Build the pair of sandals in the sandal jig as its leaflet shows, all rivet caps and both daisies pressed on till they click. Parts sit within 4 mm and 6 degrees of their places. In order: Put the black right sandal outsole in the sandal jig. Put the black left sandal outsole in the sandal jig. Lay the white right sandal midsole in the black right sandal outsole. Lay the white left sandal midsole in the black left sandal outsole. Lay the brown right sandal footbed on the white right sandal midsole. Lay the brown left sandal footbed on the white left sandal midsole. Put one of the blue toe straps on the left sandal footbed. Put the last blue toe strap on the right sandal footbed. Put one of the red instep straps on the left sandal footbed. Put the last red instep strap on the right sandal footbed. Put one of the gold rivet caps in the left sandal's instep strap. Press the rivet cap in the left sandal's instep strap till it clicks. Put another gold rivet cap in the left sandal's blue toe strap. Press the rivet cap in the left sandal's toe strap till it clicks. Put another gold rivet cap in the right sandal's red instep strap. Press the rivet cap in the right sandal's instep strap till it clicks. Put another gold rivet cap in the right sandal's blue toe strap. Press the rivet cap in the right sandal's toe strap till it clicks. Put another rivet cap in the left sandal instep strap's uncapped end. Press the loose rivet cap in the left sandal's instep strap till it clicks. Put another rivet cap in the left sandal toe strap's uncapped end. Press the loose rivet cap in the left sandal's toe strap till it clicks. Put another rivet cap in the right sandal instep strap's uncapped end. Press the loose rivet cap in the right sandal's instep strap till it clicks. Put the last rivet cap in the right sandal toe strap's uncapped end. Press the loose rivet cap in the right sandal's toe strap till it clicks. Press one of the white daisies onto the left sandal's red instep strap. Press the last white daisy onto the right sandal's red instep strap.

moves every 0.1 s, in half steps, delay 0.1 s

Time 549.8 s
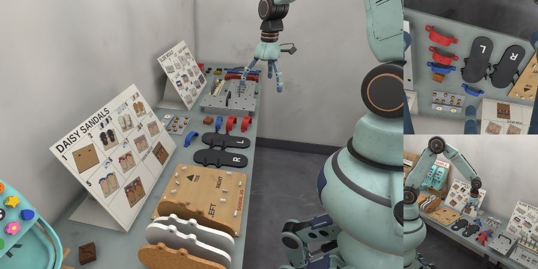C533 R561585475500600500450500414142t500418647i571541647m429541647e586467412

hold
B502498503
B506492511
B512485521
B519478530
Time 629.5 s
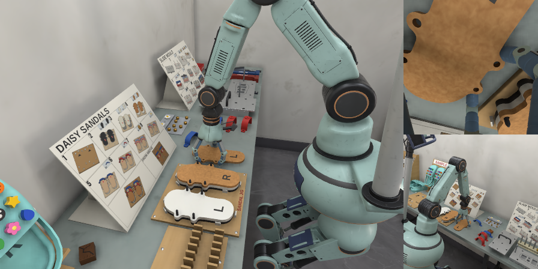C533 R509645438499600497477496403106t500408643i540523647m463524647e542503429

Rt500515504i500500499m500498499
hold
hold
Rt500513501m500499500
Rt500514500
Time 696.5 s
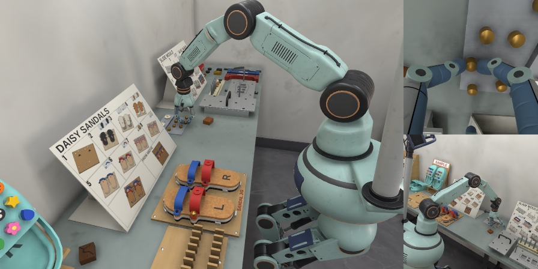C533 R482644508500600507420496559078t500485646i512509647m404556628e534528458

R500472494
R500466469
R504468437
R502472412501502498500
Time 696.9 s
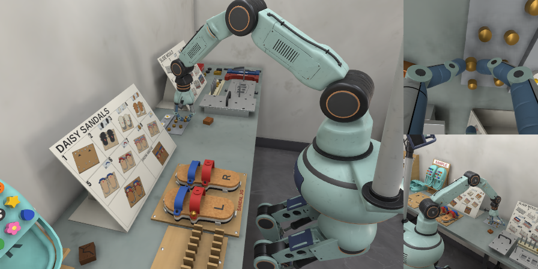C533 R482639505500600507420496559078t500485646i512509647m404556628e536524456

R502480399498504499500
R503488395498504499500
R503490395
R502488393500502500500
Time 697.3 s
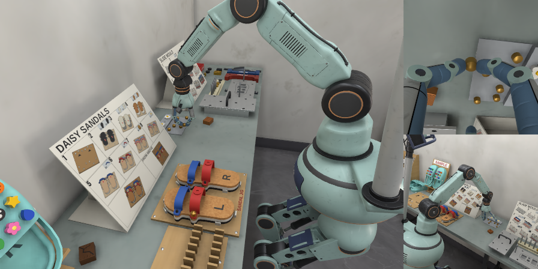C533 R482634484501600508421496561078t500485646i512509647m404556628e537514444

R502488393498504499500
R502490393
R503490395497502500500
R502488396497504500500
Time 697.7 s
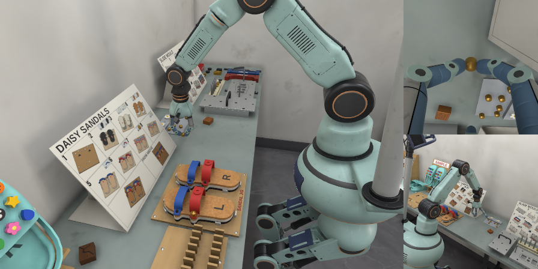C533 R482632460501600508422496563078t500485646i512509647m404556628e539507433

R502488393
R502490393500502500500
R503490392500502500500
R503488395497504500500
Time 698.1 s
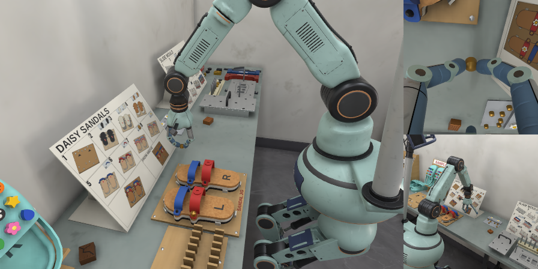C533 R483630437501600508424496564078t500485646i512509647m404556628e540503422

R502490396
R502490393498502499500
R503488395498504499500
R503488395
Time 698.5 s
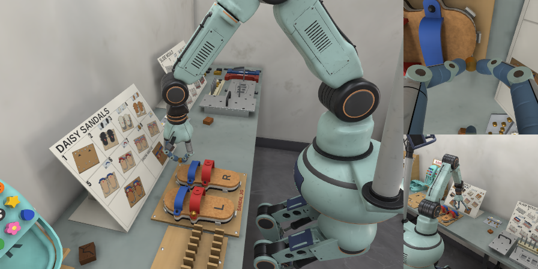C533 R483627413501600508425496566078t500485646i512509647m404556628e542501413

R502490396497502500500
R502492393
R503494395498504499500
R502504399
